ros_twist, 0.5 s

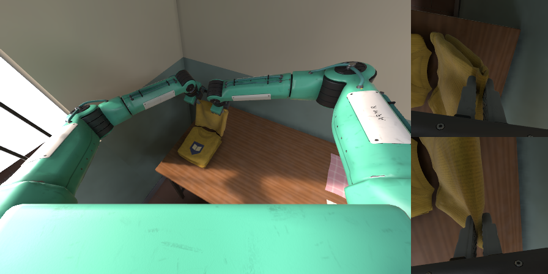R 684 -91 1011, 43 -23 -87, 77 -42 49, 8. L 755 38 1010, 44 -23 -87, 76 -41 50, 9. Base. Head 0 54. Camera 130 0 1535, 58 0 -82, 0 -100 0

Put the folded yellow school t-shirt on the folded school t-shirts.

right_twist: {linear: {x: -0.078, y: 0.042, z: -0.024}, angular: {x: -0.03, y: -0.03, z: 0.00}}
right_gripper: {position: 0.008}
left_twist: {linear: {x: -0.080, y: 0.044, z: -0.024}, angular: {x: -0.03, y: -0.04, z: -0.01}}
left_gripper: {position: 0.006}
cmd_vel: {linear: {x: 0.000, y: 0.000}, angular: {z: 0.000}}
head: {pan: 0.00, tilt: 0.00}
